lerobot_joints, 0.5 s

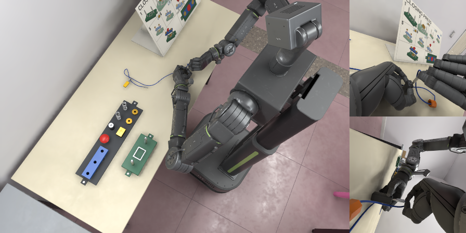R joints 66 51 -121 122 -91 -32 79, 386 -21 78, 81 49 -33, -40 87 30, 0, tips 13 34 91, 16 44 92, 6 38 53, -9 36 47, -18 35 43. L joints 11 39 -56 114 18 -17 91, 389 -25 29, -6 -92 -40, -100 5 5, 7, tips 15 -25 91, 15 -51 92, 5 -38 52, -9 -36 47, -18 -35 43. Torso joints 723. Base. Camera 80 643 1292, 15 -32 -94, -79 -60 8
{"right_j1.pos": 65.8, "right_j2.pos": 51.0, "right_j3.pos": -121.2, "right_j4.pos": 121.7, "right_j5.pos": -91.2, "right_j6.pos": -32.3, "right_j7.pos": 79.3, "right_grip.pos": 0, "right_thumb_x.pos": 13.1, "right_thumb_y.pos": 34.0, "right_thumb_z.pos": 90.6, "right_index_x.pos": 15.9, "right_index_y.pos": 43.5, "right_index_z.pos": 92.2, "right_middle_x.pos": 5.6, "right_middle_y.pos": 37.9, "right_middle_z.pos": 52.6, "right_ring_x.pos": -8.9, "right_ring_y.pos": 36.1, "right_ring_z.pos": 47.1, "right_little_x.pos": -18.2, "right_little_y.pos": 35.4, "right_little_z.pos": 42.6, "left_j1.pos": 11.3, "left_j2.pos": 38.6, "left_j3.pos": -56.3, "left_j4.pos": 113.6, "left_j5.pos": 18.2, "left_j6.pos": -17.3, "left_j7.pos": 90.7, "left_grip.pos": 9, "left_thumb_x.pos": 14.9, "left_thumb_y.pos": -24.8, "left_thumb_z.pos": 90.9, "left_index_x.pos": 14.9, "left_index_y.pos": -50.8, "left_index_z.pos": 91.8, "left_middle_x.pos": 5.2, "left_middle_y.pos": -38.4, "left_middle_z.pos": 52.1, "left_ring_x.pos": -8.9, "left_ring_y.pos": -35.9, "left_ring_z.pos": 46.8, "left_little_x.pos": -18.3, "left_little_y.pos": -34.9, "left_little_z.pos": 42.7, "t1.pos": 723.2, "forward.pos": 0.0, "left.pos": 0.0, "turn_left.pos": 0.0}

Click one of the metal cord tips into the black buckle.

{"right_j1.pos": 65.8, "right_j2.pos": 50.9, "right_j3.pos": -121.2, "right_j4.pos": 121.5, "right_j5.pos": -91.3, "right_j6.pos": -32.3, "right_j7.pos": 79.4, "right_grip.pos": 1, "right_thumb_x.pos": 16.3, "right_thumb_y.pos": 43.9, "right_thumb_z.pos": 84.7, "right_index_x.pos": 18.1, "right_index_y.pos": 33.9, "right_index_z.pos": 85.7, "right_middle_x.pos": 5.6, "right_middle_y.pos": 37.9, "right_middle_z.pos": 52.5, "right_ring_x.pos": -9.1, "right_ring_y.pos": 36.3, "right_ring_z.pos": 46.9, "right_little_x.pos": -17.8, "right_little_y.pos": 35.4, "right_little_z.pos": 42.5, "left_j1.pos": 11.4, "left_j2.pos": 38.6, "left_j3.pos": -56.4, "left_j4.pos": 113.4, "left_j5.pos": 18.3, "left_j6.pos": -17.3, "left_j7.pos": 90.7, "left_grip.pos": 0, "left_thumb_x.pos": 15.7, "left_thumb_y.pos": -43.6, "left_thumb_z.pos": 80.1, "left_index_x.pos": 18.5, "left_index_y.pos": -33.3, "left_index_z.pos": 79.9, "left_middle_x.pos": 5.2, "left_middle_y.pos": -38.5, "left_middle_z.pos": 52.0, "left_ring_x.pos": -9.1, "left_ring_y.pos": -36.2, "left_ring_z.pos": 46.5, "left_little_x.pos": -18.0, "left_little_y.pos": -34.9, "left_little_z.pos": 42.7, "t1.pos": 722.9, "forward.pos": 0.0, "left.pos": 0.0, "turn_left.pos": 0.0}
